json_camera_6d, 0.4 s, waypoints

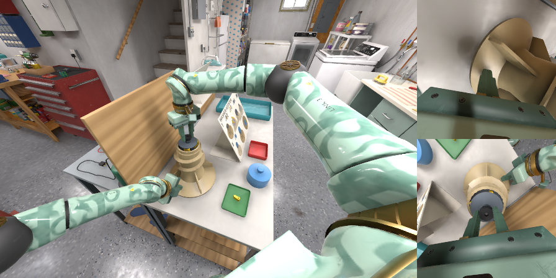R -87 -11 568, 0 76 66, -77 41 -48, 29. L -137 229 657, 29 28 91, 40 -90 15, 0. Base. Head -26 41. Camera 1453, 0 -76 -65
{"right": {"position": [-0.087, -0.011, 0.568], "rotation": [0.633, 0.509, -0.584, -0.775, 0.413, -0.479], "gripper": 0.029}, "left": {"position": [-0.137, 0.229, 0.657], "rotation": [-0.866, -0.325, 0.379, 0.404, -0.903, 0.147], "gripper": 0.000}, "base": [0.000, 0.000, 0.000], "head": [-0.461, 0.712]}

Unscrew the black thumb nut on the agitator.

{"right": {"position": [-0.086, -0.010, 0.567], "rotation": [1.000, 0.011, -0.017, -0.020, 0.660, -0.751], "gripper": 0.000}, "left": {"position": [-0.138, 0.231, 0.658], "rotation": [-0.866, -0.325, 0.379, 0.405, -0.902, 0.152], "gripper": 0.001}, "base": [0.000, 0.000, 0.000], "head": [-0.460, 0.712]}
